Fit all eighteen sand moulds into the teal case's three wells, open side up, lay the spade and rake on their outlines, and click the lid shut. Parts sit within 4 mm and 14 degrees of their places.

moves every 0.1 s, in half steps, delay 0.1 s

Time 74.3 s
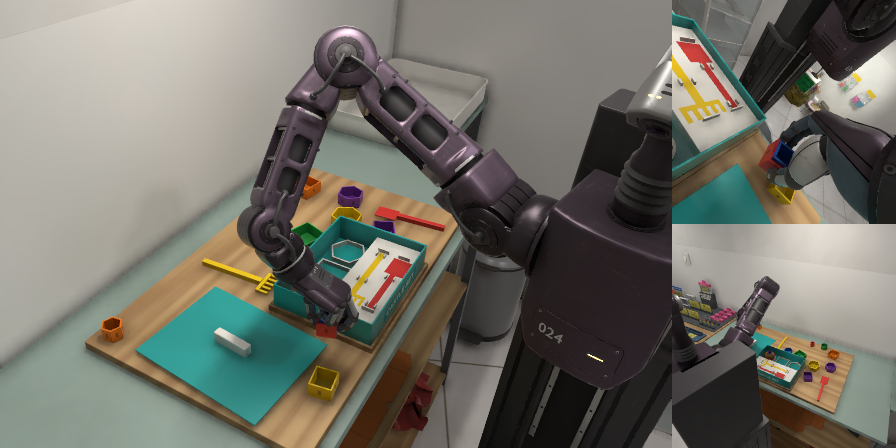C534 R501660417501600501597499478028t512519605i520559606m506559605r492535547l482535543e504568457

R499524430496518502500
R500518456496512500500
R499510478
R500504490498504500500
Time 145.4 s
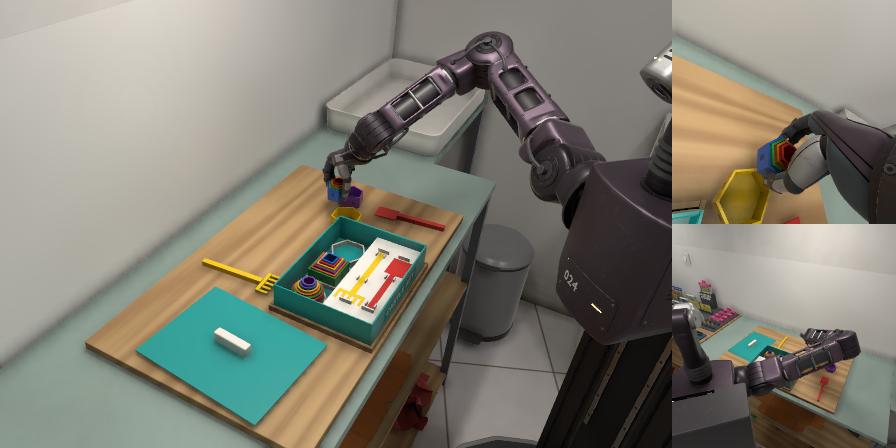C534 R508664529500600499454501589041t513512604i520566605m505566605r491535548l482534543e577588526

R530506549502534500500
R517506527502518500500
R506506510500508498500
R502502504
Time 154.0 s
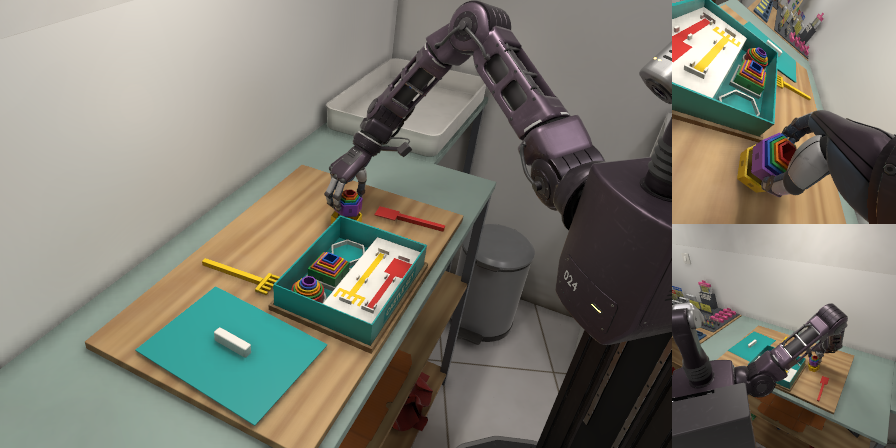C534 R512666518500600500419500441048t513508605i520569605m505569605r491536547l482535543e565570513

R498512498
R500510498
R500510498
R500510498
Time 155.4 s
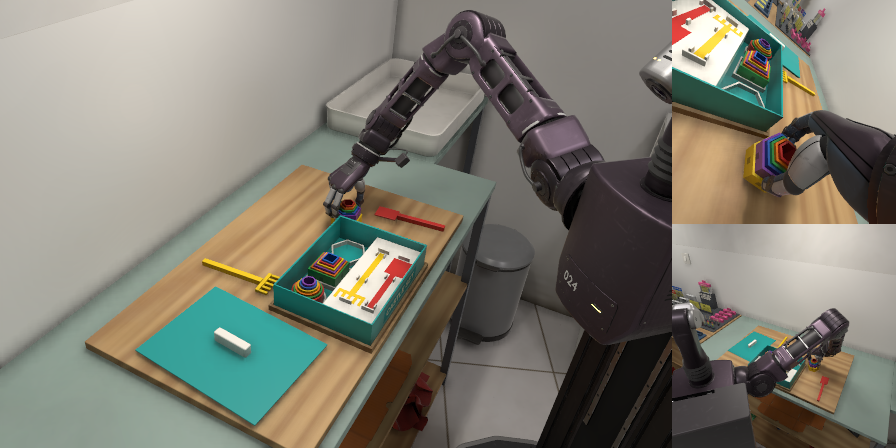C534 R512672517500600500419500442049t513508605i520569605m505569605r491536547l482535543e565575516

Rt500497500i500504500m500504500
Rt500493500i500509500m500508500r500499501l500500501
Rt500493500i500509500m500509500r500498503
Rm500506500r500499505l500498504
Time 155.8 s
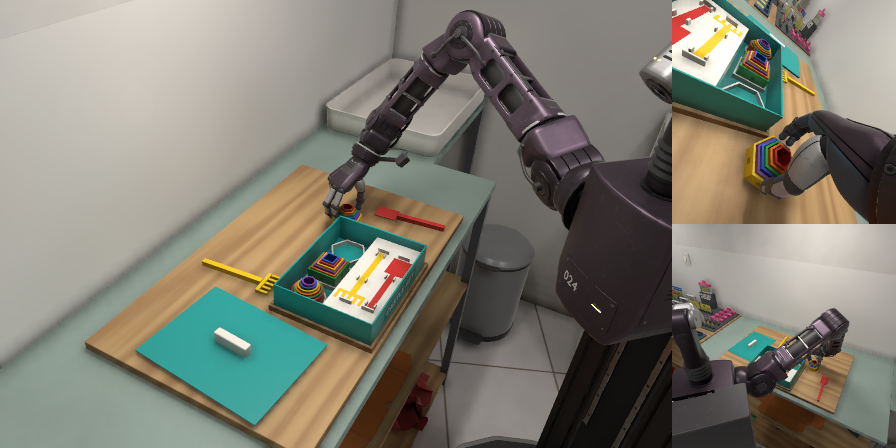C534 R512672517500600500419500442058t512504605i520574605m505574605r491535547l482535543e565575516

Rt500498500l500499503
R502506498r500500502l501499504
R504520498r500500502l501499503
R506526498
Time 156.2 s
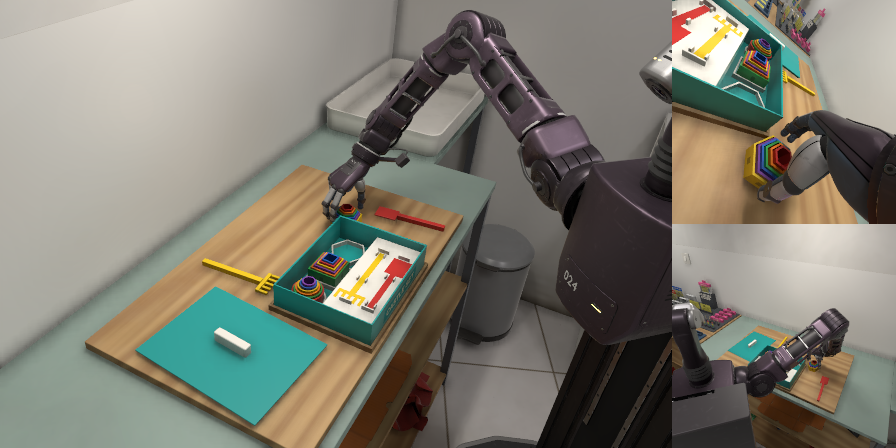C534 R512673517500600500419500442068t512499605i520580605m505580605r491534552l482534547e565576516

R504518498r500500502
Rr500500502l500500501
Rl500500501
hold
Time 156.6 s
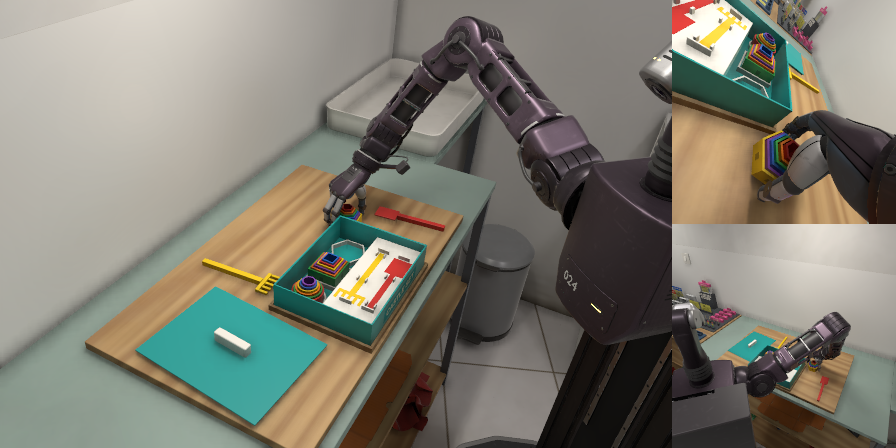C534 R512676517500600500419500442068t512499605i520580605m505580605r491534555l482533549e565579518

R500498498t500503500i500496500m500497500
Rt500504500i500494500m500495500
Rt500504500i500494500
Rt500504500i500494500m500495500
Rt500504500i500494500m500495500
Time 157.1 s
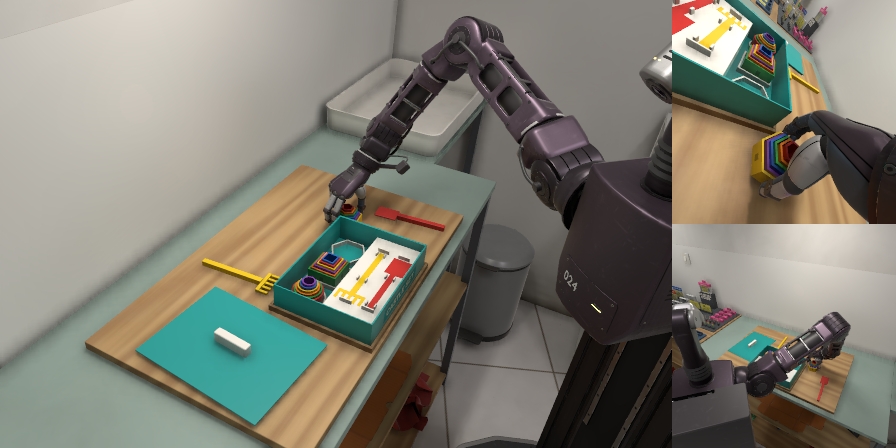C534 R512676517500600500419500442059t513503605i520574605m505575605r491534555l482533550e565579518

Rt500499500i499500500m500495500
Rt500503500i499498500m500499500
Rt500509500i499496500m500498499r500500499l500500499
R502498498t501514500i500494500m500496499r500500498l501500498
R500478498i500494500m500495499
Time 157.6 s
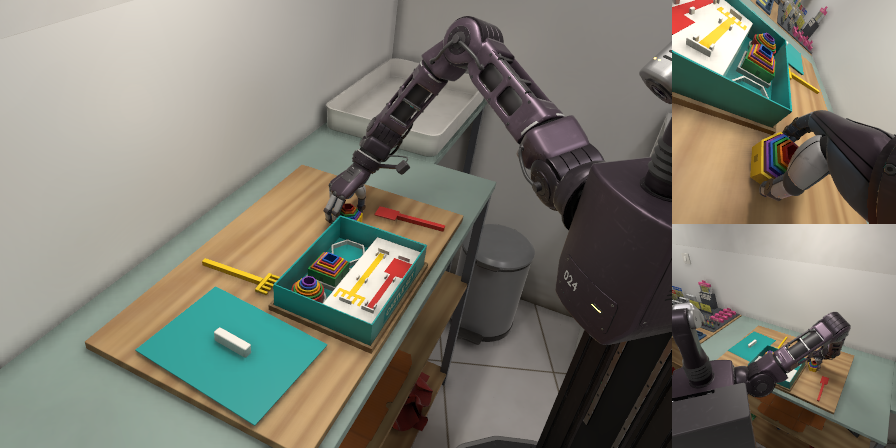C534 R512676517500600500419500442056t512503605i520572605m505573605r491534554l482533549e565579518

R500454498t501513500i500492500m500494499r500500498l501501498
R502426496500496500500r500500498l501500498
R502410492500490500500r500500498l500500498
R501424484500478500500r500500498l500500498
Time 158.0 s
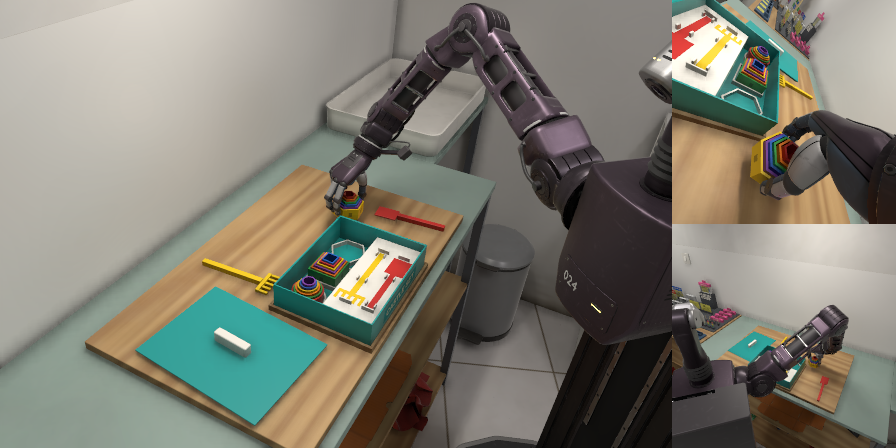C534 R512666517500600500420500440056t513504605i520572605m505573605r491534552l483533547e566572514

R501454476500464500500e483474473
R500482466500450500500r500500498l500501498e465494476
R500494458500438500500e457504476
R502498454500430498500r500501498l500501498e451510474
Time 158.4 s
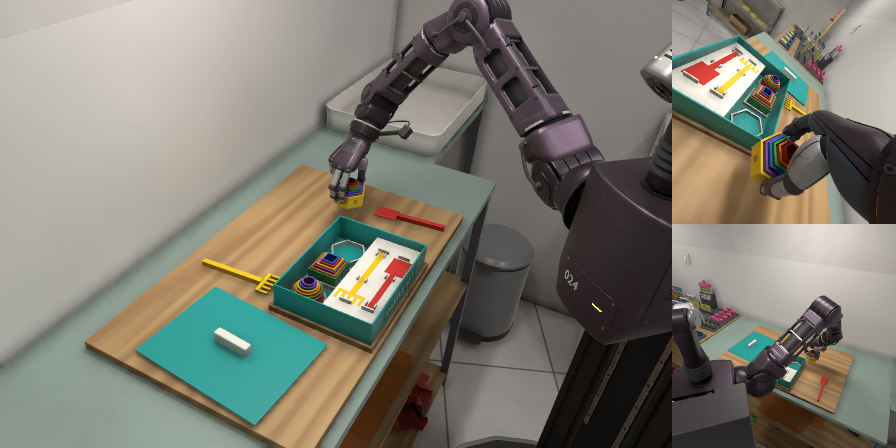C534 R512657512499600500440500420056t513504605i520572605m505573605r492534550l482534545e563564508

R502498454500430500500e455512476
R502500452500430500500
R502498452500428500500
R502498454500430500500i499493500r500501499l500501499
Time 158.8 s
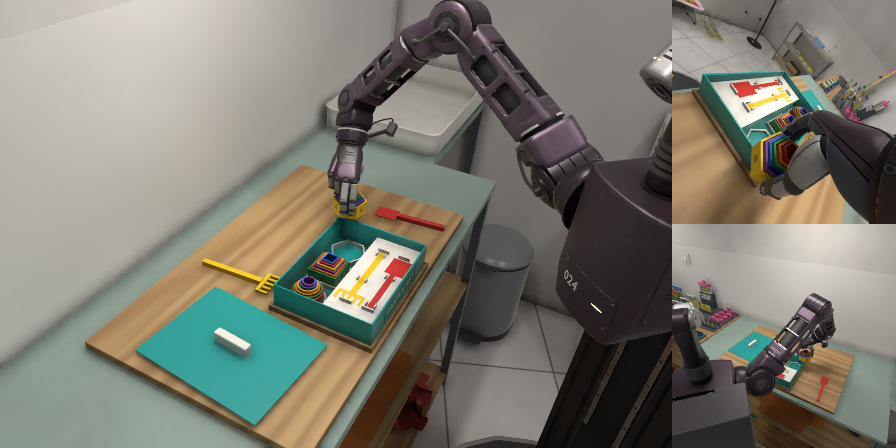C534 R512657502500600500488500401056t513504605i520572605m505573605r492535548l482534543e554566503

R502498456500432500500e456508462
R502500456500434500500e447504444
R502502458500440500500e449504438
R503516470500456500500e460514456
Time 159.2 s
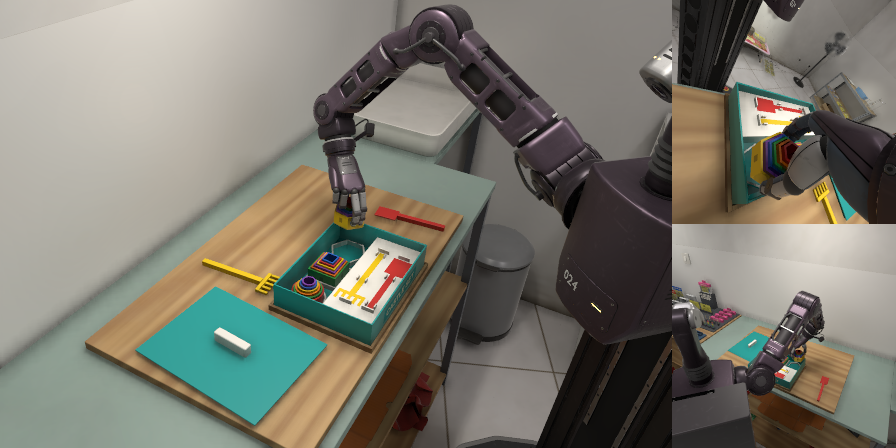C534 R512657493500600500536500407056t513504605i520572605m505573605r492536547l482535542e545567494

R503532484500474500500e469524477
R502534494498490500500
R502526498
R502512498500500500500
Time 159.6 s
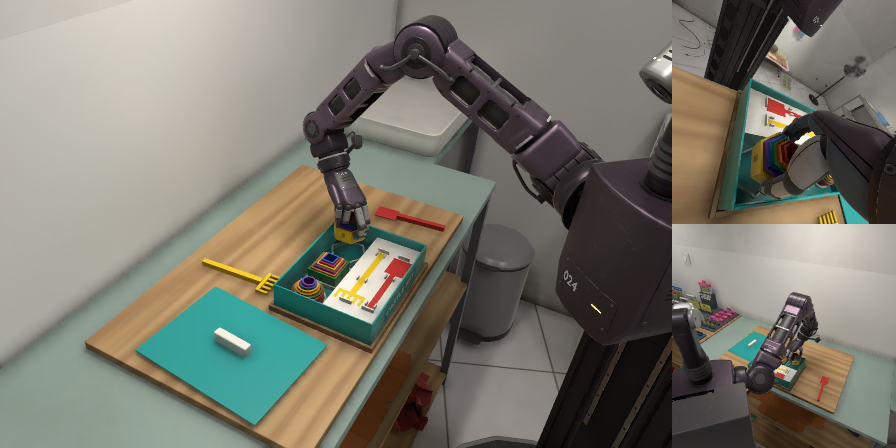C534 R512663490500600499551499414056t513504605i520572605m505573605r492536547l482535542e538571488

R502504498
hold
hold
hold
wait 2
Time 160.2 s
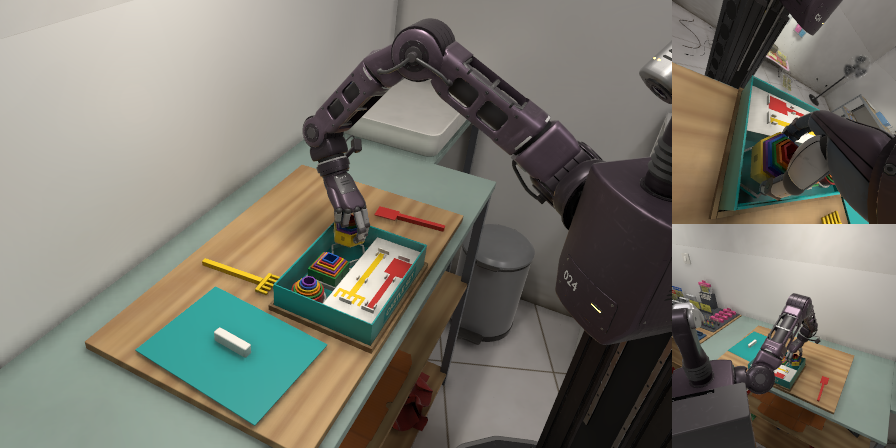C534 R512665490500600500551499414056t513504605i520572605m505573605r492536547l482535542e537572489

hold
hold
hold
R504498498
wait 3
R502500500
R502504500
R502508500
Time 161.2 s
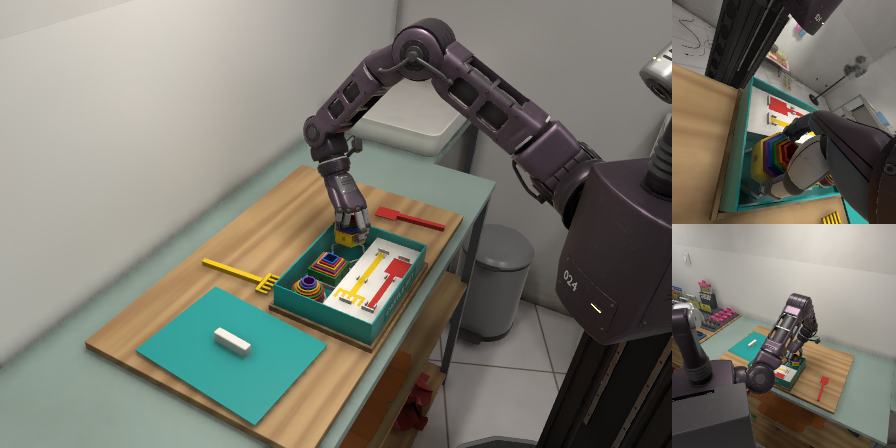C534 R513665490500600500551500414056t513504605i520572605m505573605r492536547l482535542e537572489

R502510498500502500500
R502510498
R502510498
R502510498
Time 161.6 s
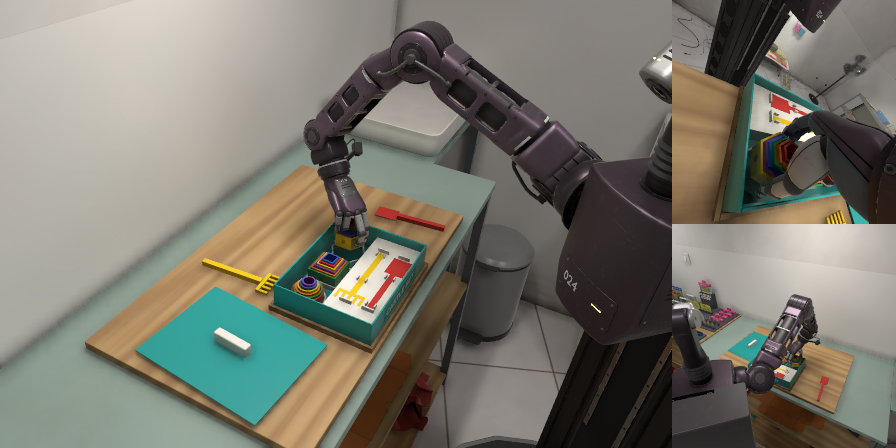C534 R513667490500600499551499414056t513504605i520572605m505573605r492536547l482535542e537574489

R502510498502502502500
R504510498
R504510498
R502510500
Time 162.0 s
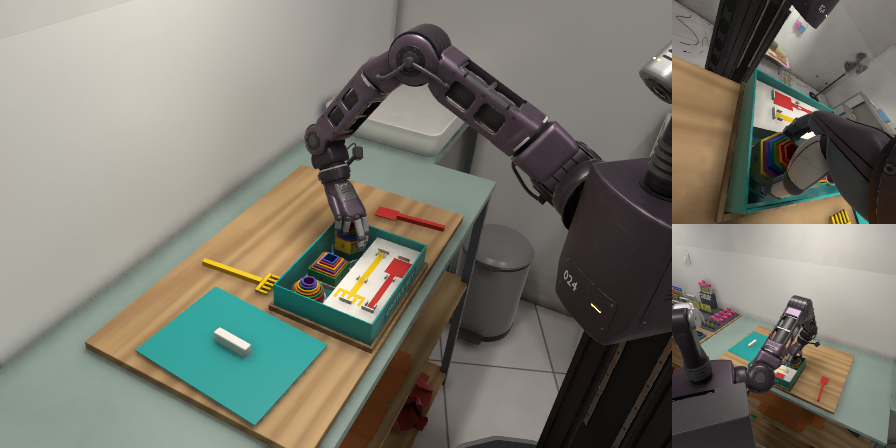C534 R513669490500600500550500413056t513504605i520572605m505573605r492536547l482535542e536575490

R502510500
R502510498500502500500
R502510498
R502510498
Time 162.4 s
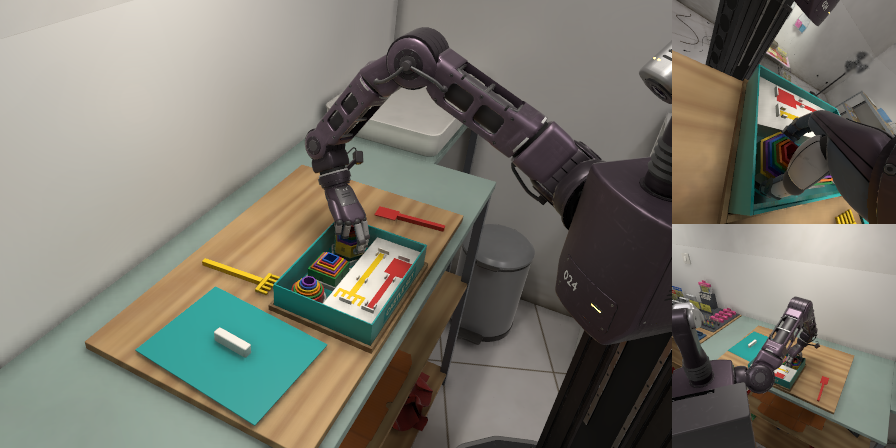C534 R513672490500600500550500413056t513504605i520572605m505573605r492536547l482535542e536576490

R502510498
R502510498
R504510500500498500500
R506512500500496500500
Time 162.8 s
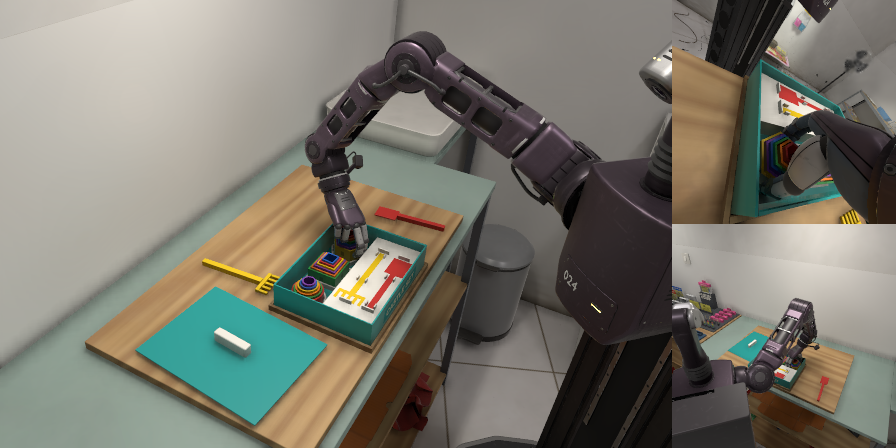C534 R513674490500600500549500413055t512504605i520572605m505572605r492536547l482535542e535578491

hold
R502498498500500500500
R502496498
hold
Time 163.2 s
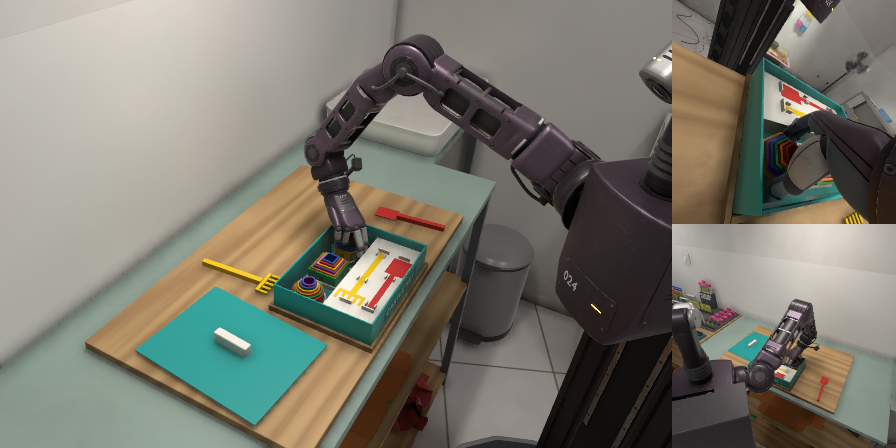C534 R513675490500600500550500413055t513504605i519571605m505572605r492536547l482535542e535579491

hold
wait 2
Rt501512500i500494500m500496501
R504498500t500505500i500497500m500498500
Rt500499500i500501500m500500499
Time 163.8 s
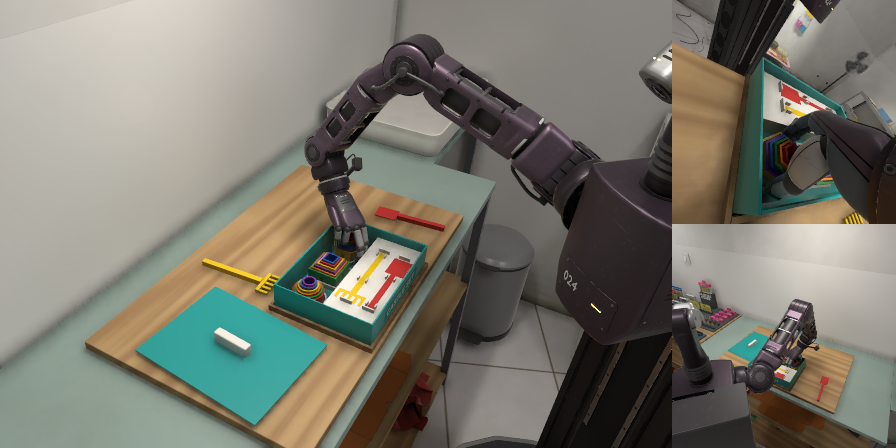C534 R513675490500600500550500413056t513504605i520572606m505572605r492536547l482535542e535579491

Rt500497500i500503500m500502499
Rm500503500
Ri500503500
Rt500501500
R502480498
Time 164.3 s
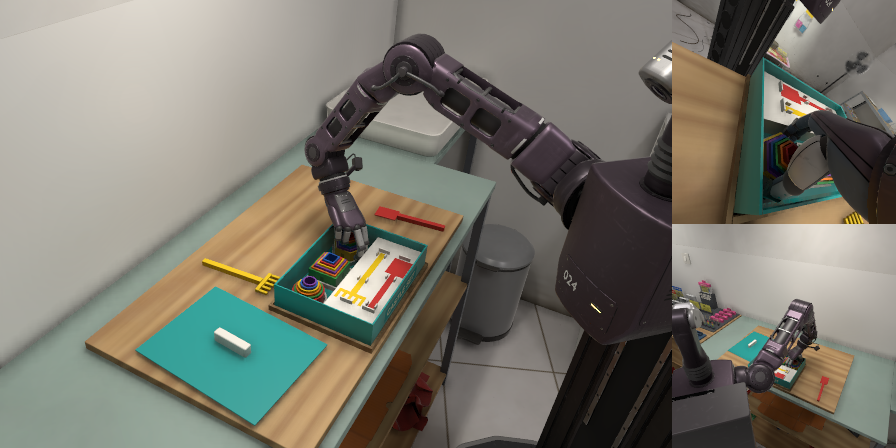C534 R513675490500600500550500413061t513501605i519573606m505575605r492536547l482535542e535579491

R502454498i501503500m500501500
R504432498502500502500
R504422498i500502500m500502500r500500503l500499503
R502432498r500499503
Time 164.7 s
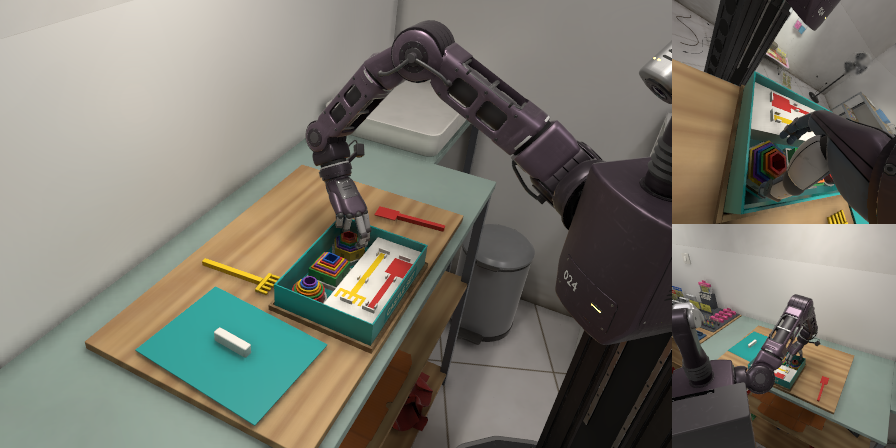C534 R513665490499600500550501413062t513502605i520576606m505576605r492536547l482535542e538573490

R500456498r500500504l501498505
R500478498r500499504l500499502
Rr500500503l501498503
Rl501499502
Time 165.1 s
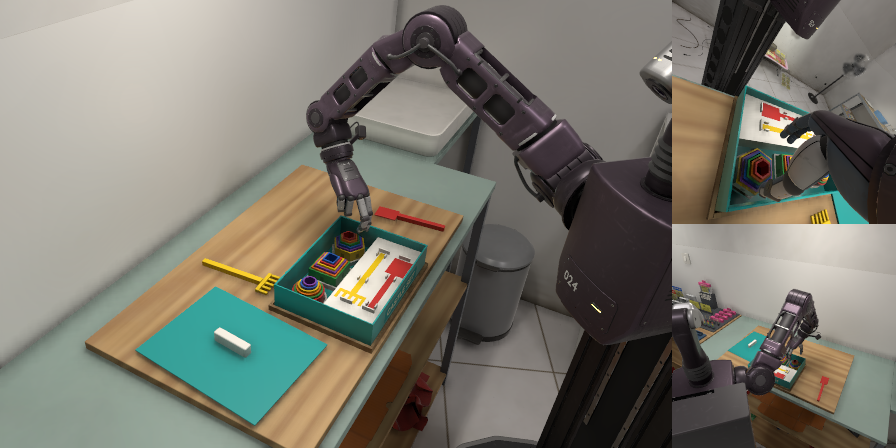C534 R513657490499600501550501413063t513502605i520577606m505577605r492535552l482533547e541567488

Rr500500502
Rl500500501
R504500502500502500500t500508500i500494500m500492500r500499502l500501501e496502498
R515504511498510498500t500512500i500490500m500488500
R529508523498520498500t500511500i500490500m500488500
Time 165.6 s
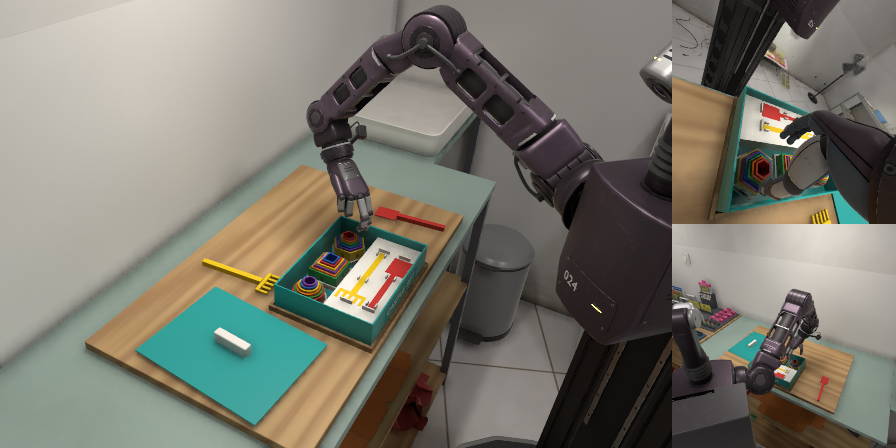C534 R514657491500600500549501413055t513506605i520573606m505573605r492534555l482533549e541566488

R542512534500530500500t500510500i500490500m500488500e536498546
R552514542500534500500t500509500i500490500m500495500
R556516545500536500500t500503500i500494500m500495500
R554516546500538500500t500503500i500496500
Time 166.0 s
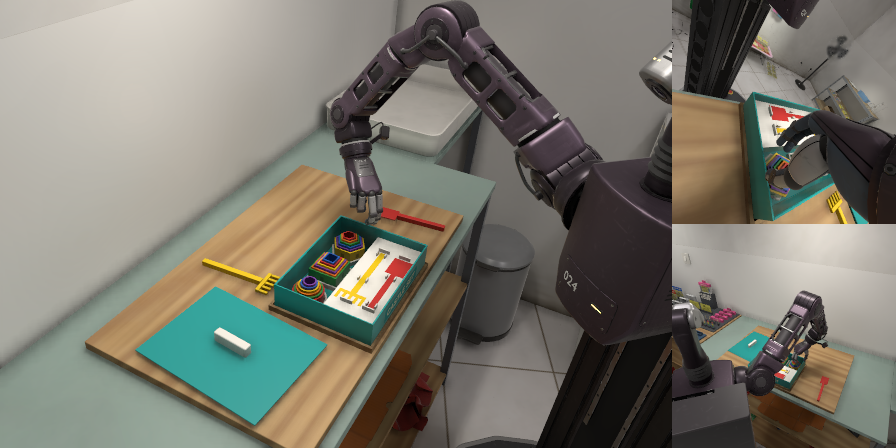C534 R523660498500600499529499404030t513518605i520560606m505561605r492534556l482533550e547566496

R552516544500538500500t500503499i500496499m500497499
R554516544500538500500t500501500i500499500m500499500
R554516546502538500500t500501500
R554516546502538498500i500501500
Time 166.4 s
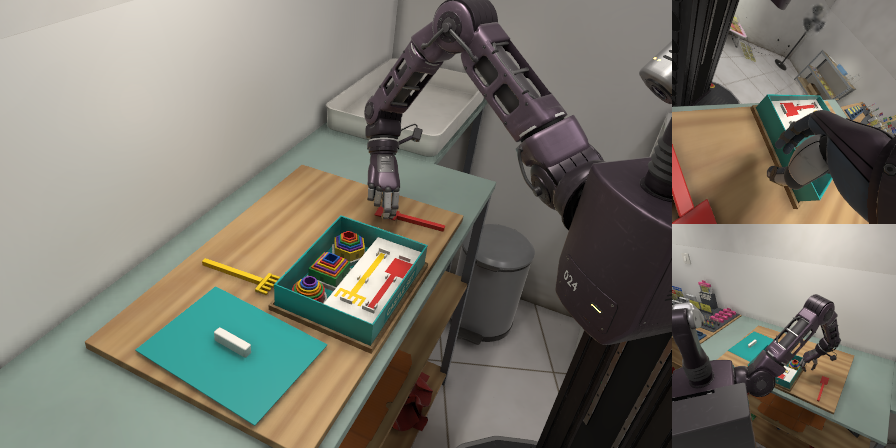C534 R534664508500600499502499400025t513520604i520557606m505558605r492534556l482533550e556566504

R552516544500538498500e529508527
R550516542500536500500
R546514538502532500500
R540510532502526500500
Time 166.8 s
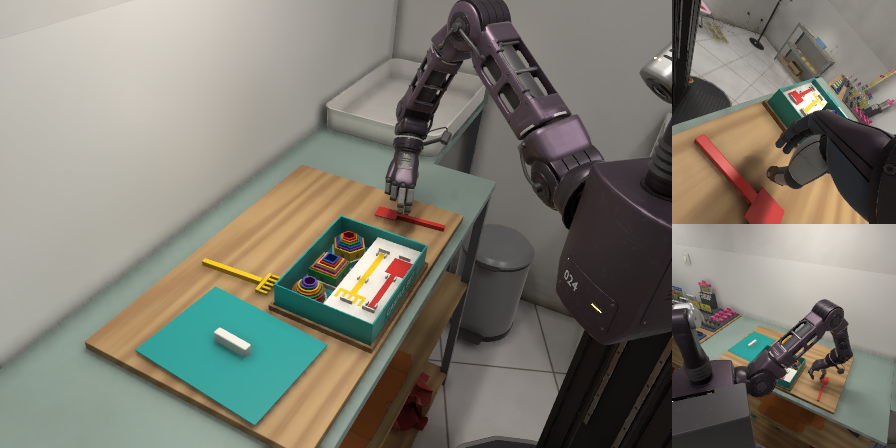C534 R545667517500600499475499403025t513520605i520558605m505558605r492534556l482533550e564567510

R529508523500520500500
R519506515500514500500
R510504510500510498500
R506502504
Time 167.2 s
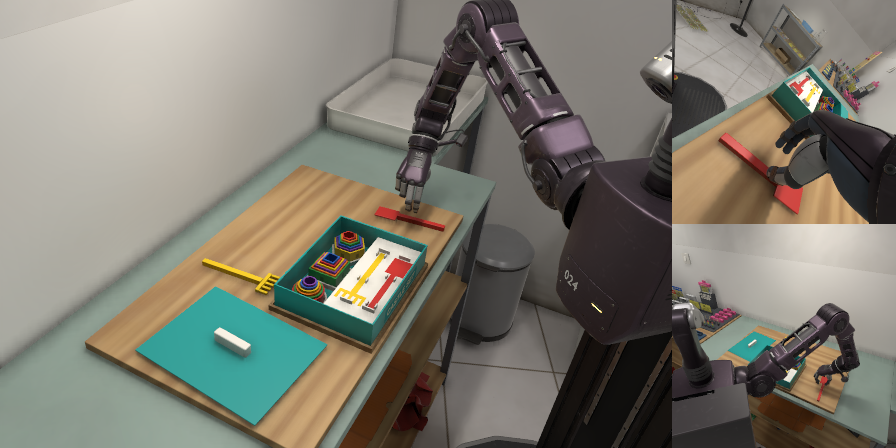C534 R550669522499600499462499408025t513520605i520558605m505558605r492534556l482533550e568568513

R504500500502502500500
hold
hold
hold
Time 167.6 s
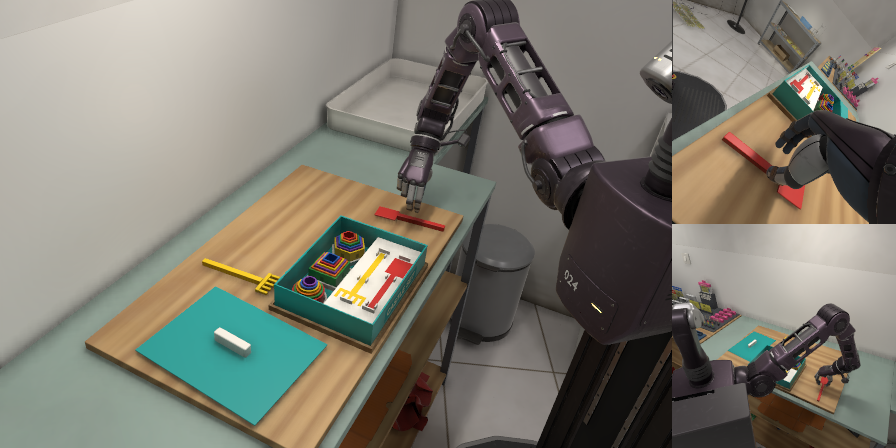C534 R551669522500600500460500408025t513520605i520558605m505558605r492534556l482533550e569568514

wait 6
R498500498
hold
hold
R500524498
R498548498
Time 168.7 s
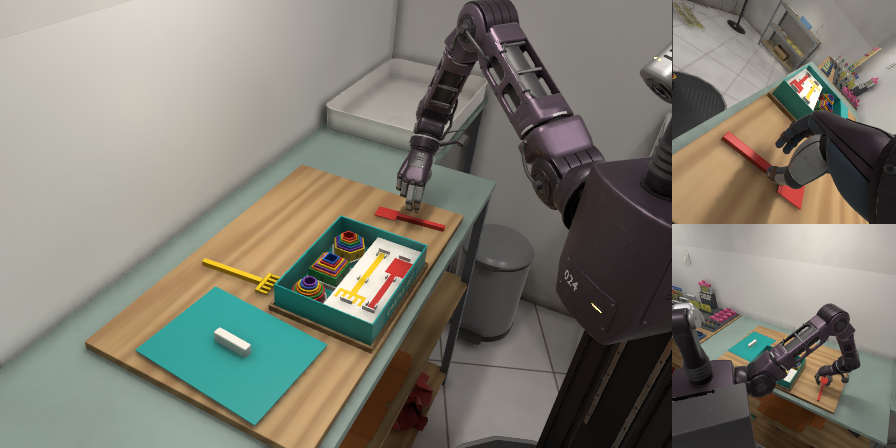C534 R551670522500600500460500408025t513520605i520558605m505558605r492534556l482533550e568568514

R498552498500502500500
R500540498
R500522498
hold
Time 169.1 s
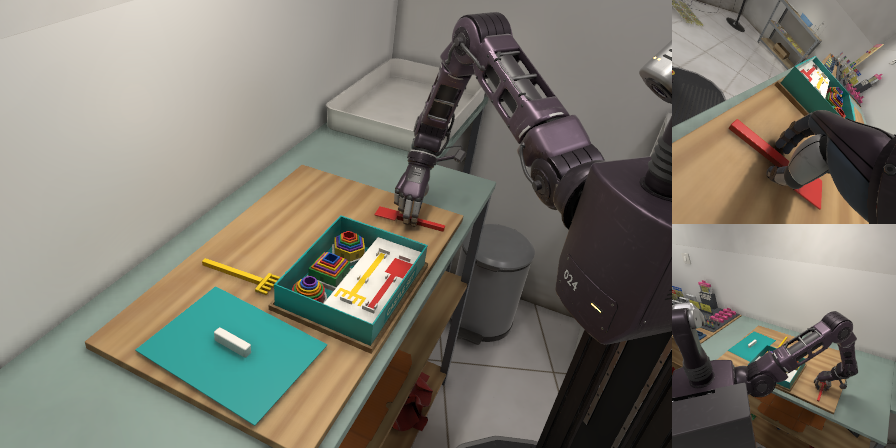C534 R550679522500600499460500409025t513520605i520558605m505558605r492534556l482533550e568576518

hold
Rt500505500i500495500m500495500
hold
Rt500506500i500495500m500495500
Rt500506500i500495500m500495500
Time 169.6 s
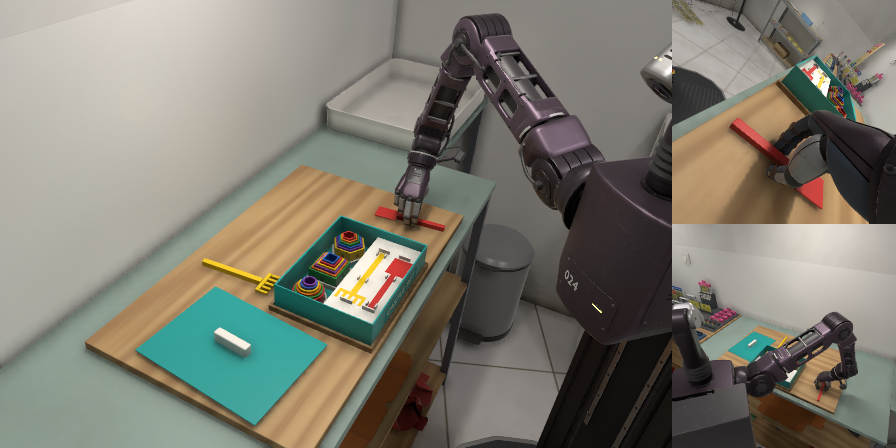C534 R550679523500600500460500409020t513521605i520554605m505555605r492534556l482533550e568576518

Rt500507499i500495500m500495500
Rt500508499i500494500m500495500
Rt500509499i500494500m500495500
Ri500494500m500495500
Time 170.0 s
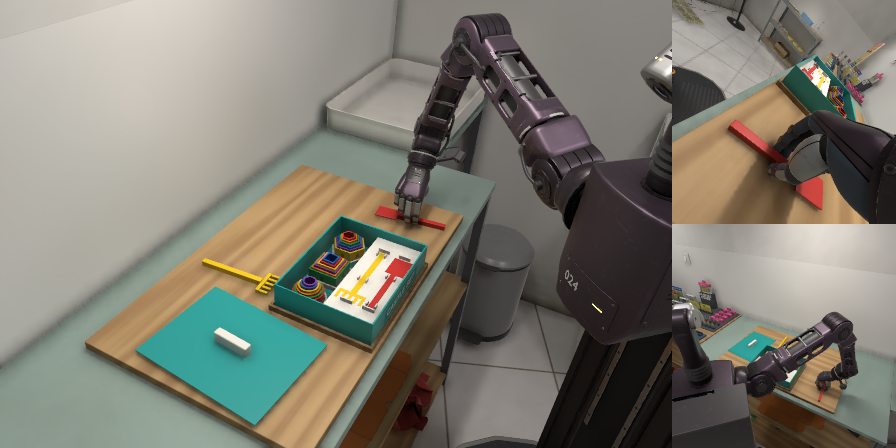C534 R550679523500600500460500409012t513524605i520549606m505549605r492534556l482533550e568576518

Rt500505499i500498499m500499499
Rt500510497i499497498m500498498r500500499
Rt501515495i499495497m500496497r500500497l500500498
Rt501517495i499494498m500495498
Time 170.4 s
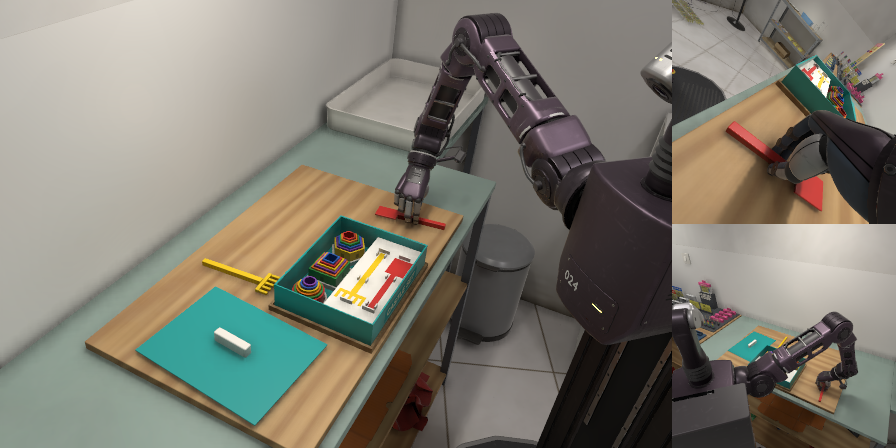C534 R550679523500600500460500409009t513524606i520546606m505547605r492534555l482533550e568576518

R500498496
R500476496i498494498r500500498l501500498
R498446496i498493497m499494497r500500498
R500414498t501514496m499493497r500500498l501500498
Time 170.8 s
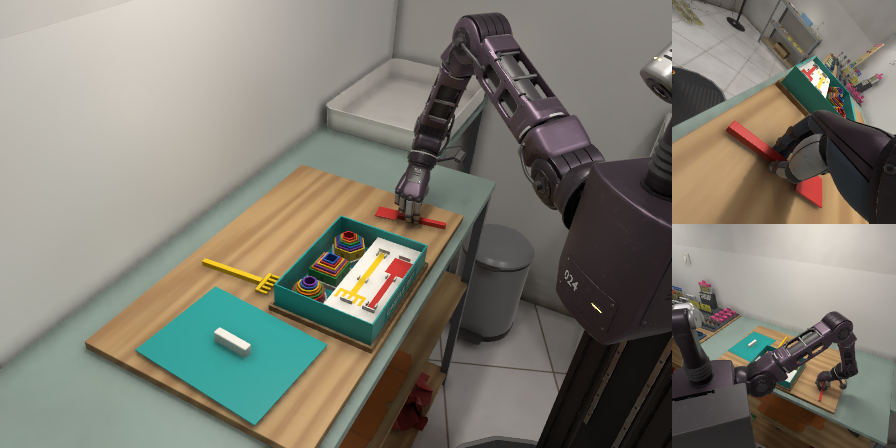C534 R550678522500600500460500409007t513527605i520546606m506547606r492534552l482533547e568575518

R502398498e500430452
R500410498r500500498l500500498
R500436498
R500468498
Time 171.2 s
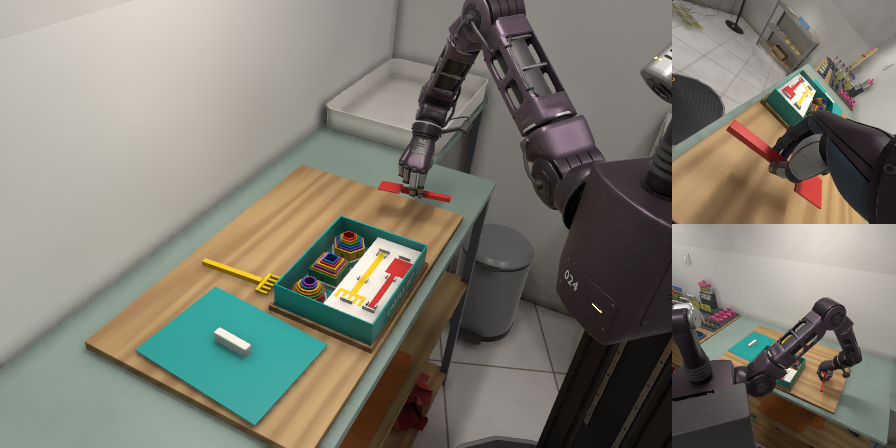C534 R550659522500600500460500409007t513526605i520546605m506547605r492534550l483533545e569562509

R500490498500500498500r500501498l500501499
hold
hold
hold
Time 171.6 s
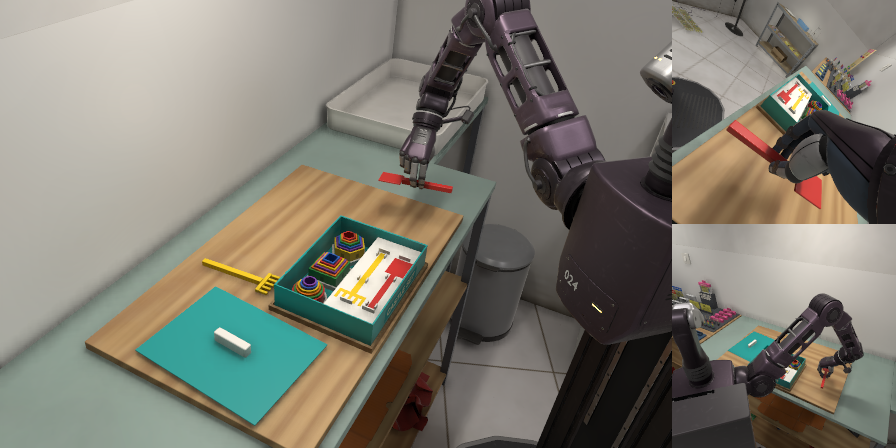C534 R550655522501600500460500409007t513526605i520546605m506547605r492534548l482534544e569559507

Rt502514496r499501499l500501499 B501502501
B506509505
B512518510
R498496492 B518528516
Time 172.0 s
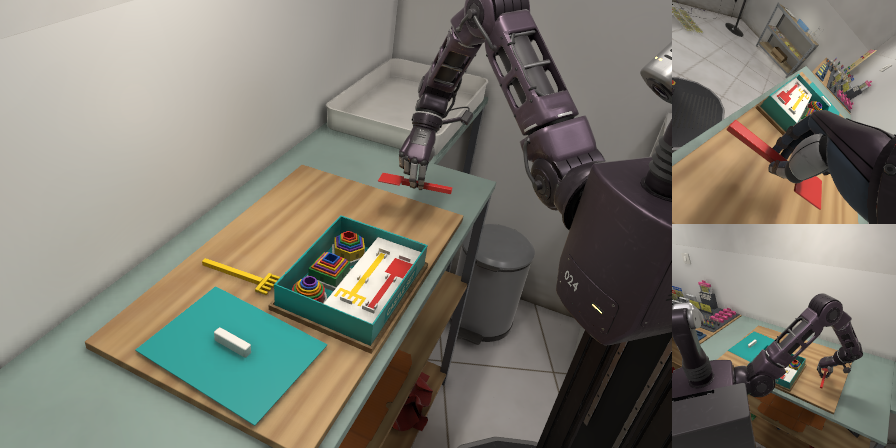C534 R550656521500600500460500408007t513526605i520546605m505547605r492535547l482535543e568559505

B522536520
B527544524
B530550527
B532553529
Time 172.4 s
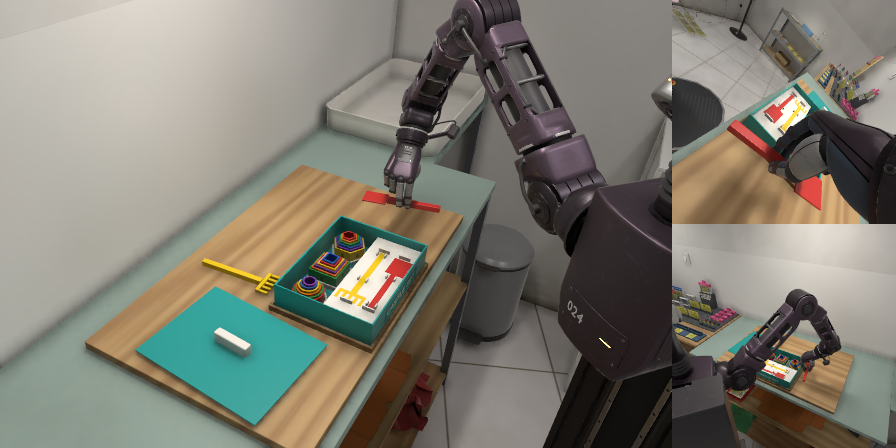C534 R539655499500600500466500406007t513526605i520546605m505547605r491535547l482535543e558559484

B533555530
B534555531
B533554530
B531551529
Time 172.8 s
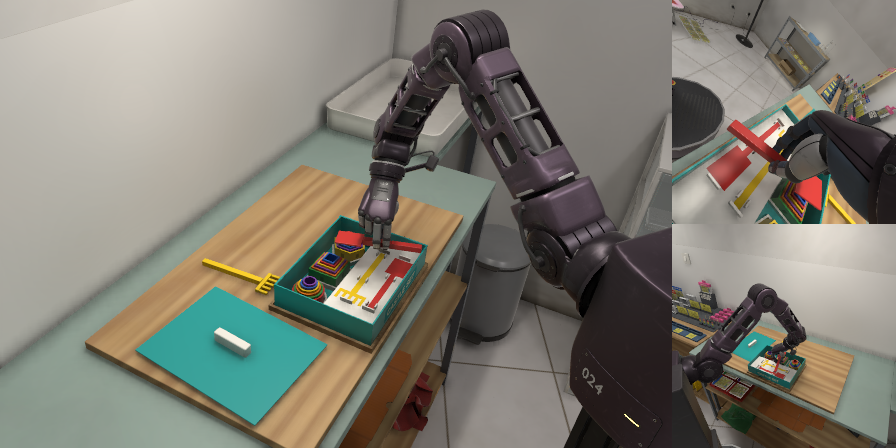C534 R524655463501600500474500403007t513526605i520546605m505547605r491535547l482535543e545559451

B528546526
B525540522
B520532518
B515524513
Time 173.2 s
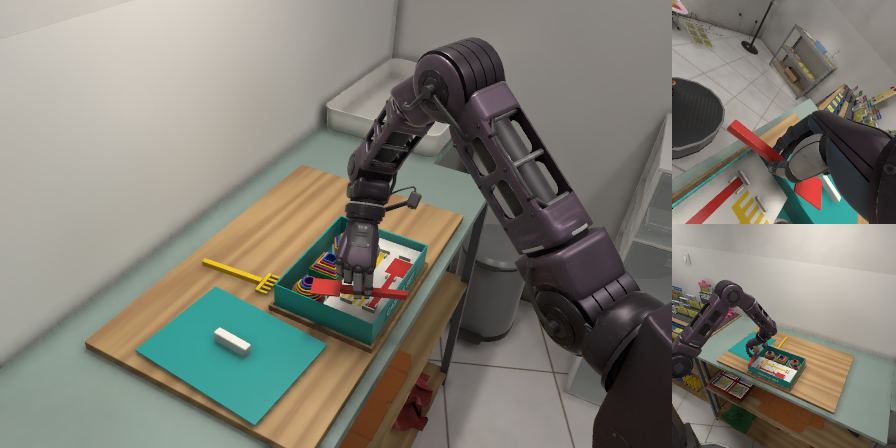C534 R515655431501600500482500402007t513526605i520546605m505547605r491535547l482535543e536559421

B509515508
hold
hold
hold
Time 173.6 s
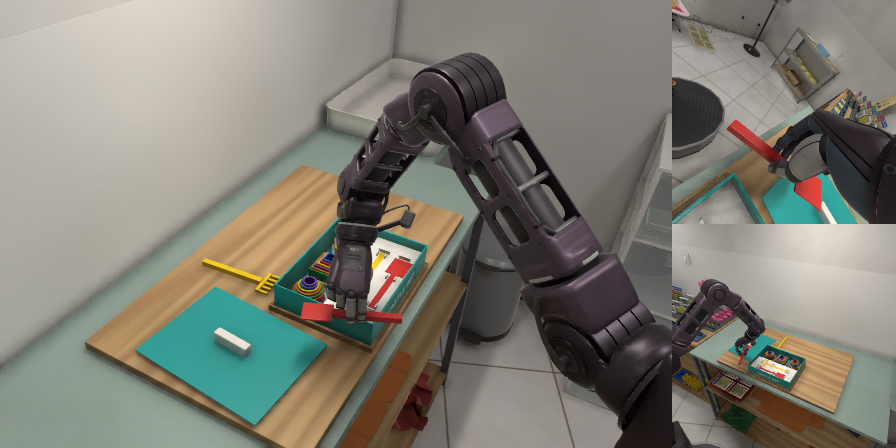C534 R512655420501600500485501401007t513526605i520546605m505547605r491535547l482535543e534560411

hold
hold
R506500504500516500500
R511504520500532502500
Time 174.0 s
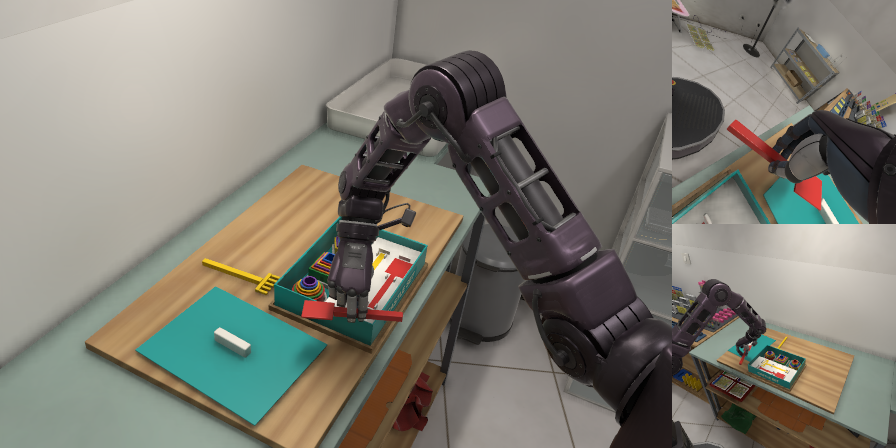C534 R512655421501600500485500401007t513526605i520546605m505547605r491535547l482535543e534559411

R515506531500550502500
R518506537500562500500
R520506539502568500500
R520506539502568500500e523498513
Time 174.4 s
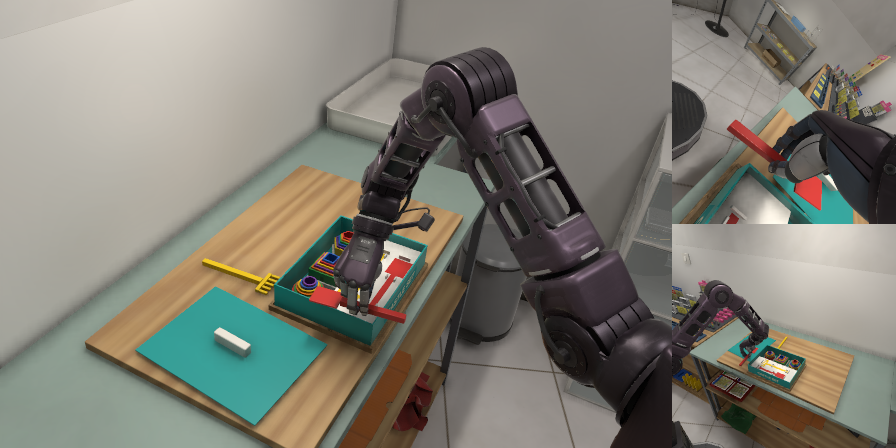C534 R515657427500600500454500411007t513526605i520546605m505547605r491535547l482535543e539559414

R520504541500570500500e521498511
R520506541500570500500
R520506541500568500500
R520506541502568500500
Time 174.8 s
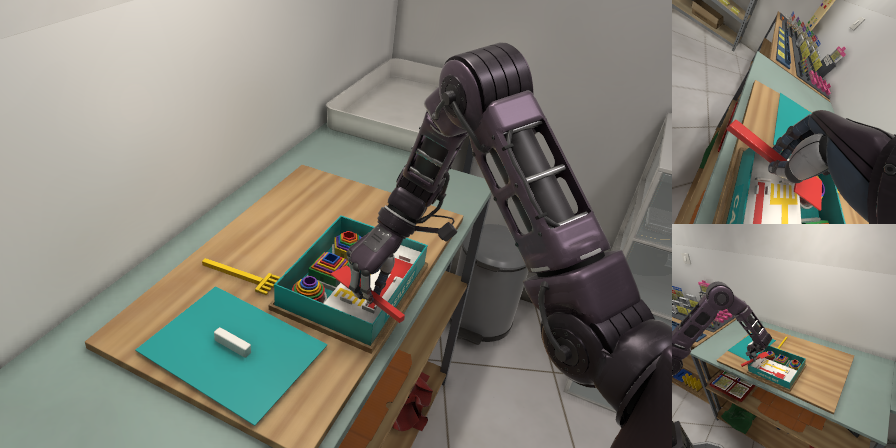C534 R519658436500600500416500445007t513526605i520546605m505547605r491535547l482535543e544558417

R520506539502568500500
R520506539500568500500t503515495r500501500
R520506539500570500500e510498504
R518506539500568500500
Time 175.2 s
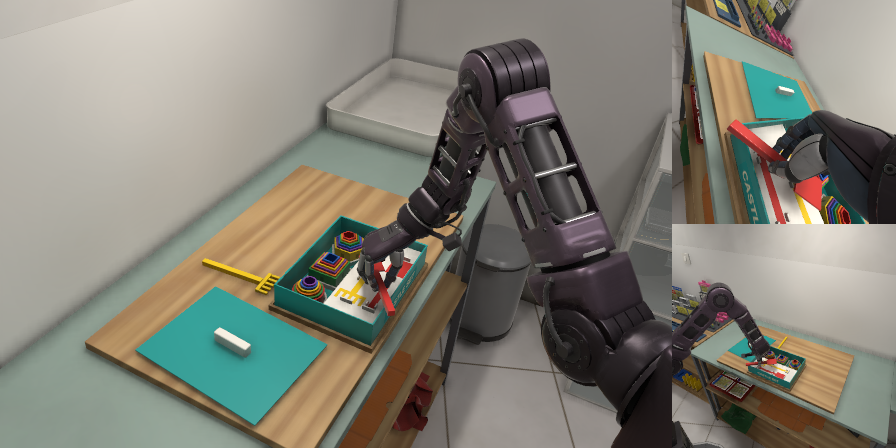C534 R523659445500600500400500491007t513526605i520546605m505547605r491535547l482535543e550557419

R516506535502560498500
R515504529502552498500
R511506524502540500500t501514495
R507510516500530500500
